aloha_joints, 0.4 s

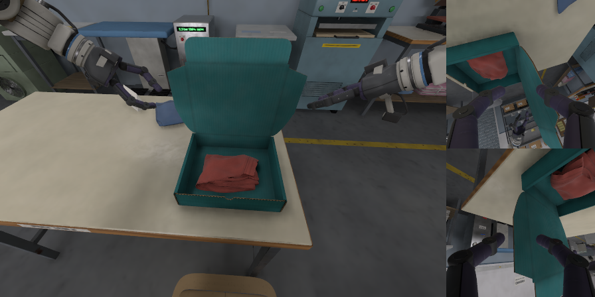R joints 131 55 -112 104 -42 18 20, 518 -220 234, 50 57 -65, -71 70 8, 45, tips 0 -31 146, 0 31 147. L joints 118 42 -96 70 -66 43 -53, 525 218 233, 20 -68 -70, 96 -2 29, 45, tips 0 31 146, 0 -30 147. Torso joints 386. Base. Camera 115 5 456, 70 4 -71, 6 -100 0
[2.062, 0.728, -1.681, 1.218, -1.157, 0.749, -0.918, 0.35, 0.000, 0.031, 0.146, 0.000, -0.030, 0.147, 2.280, 0.965, -1.950, 1.817, -0.735, 0.311, 0.349, 0.36, 0.000, -0.031, 0.146, 0.000, 0.031, 0.147, 0.386, 0.000, 0.000, 0.000]

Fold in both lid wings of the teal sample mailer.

[1.974, 0.774, -1.557, 1.204, -1.103, 0.706, -0.713, 0.35, 0.000, 0.031, 0.146, 0.000, -0.031, 0.147, 2.221, 0.963, -1.946, 1.681, -0.637, 0.436, 0.177, 0.36, 0.000, -0.031, 0.146, 0.000, 0.031, 0.147, 0.386, 0.000, 0.000, 0.000]
